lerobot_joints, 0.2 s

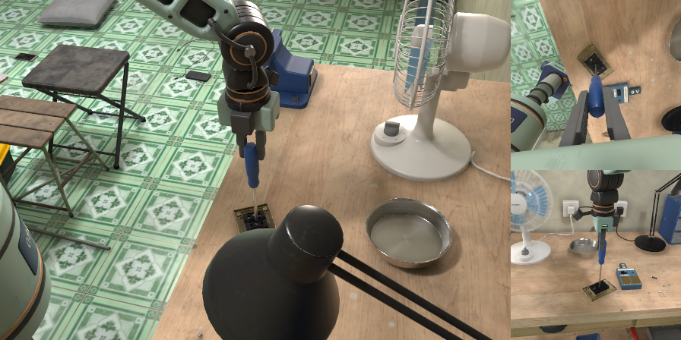R joints 23 35 4 98 -4 46 117, 557 -200 181, -1 -1 -100, 71 -71 0, 19. Torso joints 249. Camera 269 -782 775, 32 65 -69, 87 -49 -5
{"j1.pos": 23.3, "j2.pos": 35.5, "j3.pos": 3.6, "j4.pos": 98.5, "j5.pos": -3.7, "j6.pos": 46.3, "j7.pos": 117.1, "grip.pos": 23, "t1.pos": 248.7}

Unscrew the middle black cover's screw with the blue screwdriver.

{"j1.pos": 31.3, "j2.pos": 36.5, "j3.pos": 14.3, "j4.pos": 99.4, "j5.pos": -12.0, "j6.pos": 45.7, "j7.pos": 83.1, "grip.pos": 0, "t1.pos": 248.2}
